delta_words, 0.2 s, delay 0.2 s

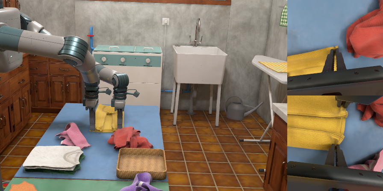R -243 680 1594, 1 100 0, 0 0 -100, 6. L -101 679 1592, 0 100 0, 0 0 -100, 8. Base. Camera 1476, 1 30 95, 100 -3 0

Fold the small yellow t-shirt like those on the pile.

R left 1 down 2 away 3 tipleft 1 open 1 L down 3 away 4 tipaway 0 close 1 B500500500
